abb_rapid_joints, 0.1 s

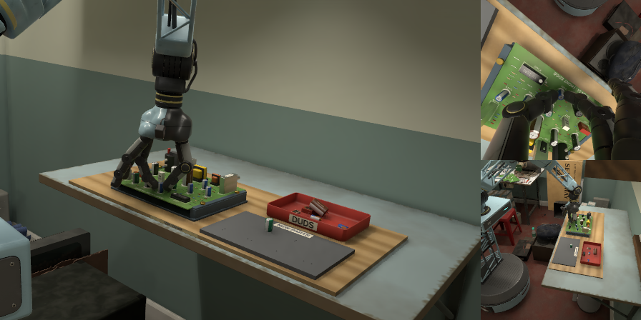R joints -3 46 34 100 -30 45 -80, 661 323 863, -4 4 -100, -65 76 5, 6, tips 0 -16 175, 30 95 176, 0 14 178, -30 94 176. Torso joints 478. Base. Camera -1 -534 1213, 71 66 -26, 69 -72 8
MoveAbsJ [-2.9,45.8,33.7,99.7,-30.0,44.5,-80.2], vmax, fine, tool0;
g_MoveTo 6.5;
Set_thumb [0.0,-16.2,175.0];
Set_index [30.3,95.1,176.2];
Set_middle [0.0,13.6,177.6];
Set_ring [-30.3,94.3,175.9];
Set_torso [477.9];
Set_base [0.0,0.0,0.0];

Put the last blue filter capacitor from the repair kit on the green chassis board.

MoveAbsJ [-3.0,45.9,33.7,99.7,-30.0,44.5,-80.1], vmax, fine, tool0;
g_MoveTo 11.9;
Set_thumb [0.0,-19.6,175.3];
Set_index [30.3,95.3,176.4];
Set_middle [0.0,17.1,177.5];
Set_ring [-30.3,95.4,175.3];
Set_base [0.1,0.0,0.0];
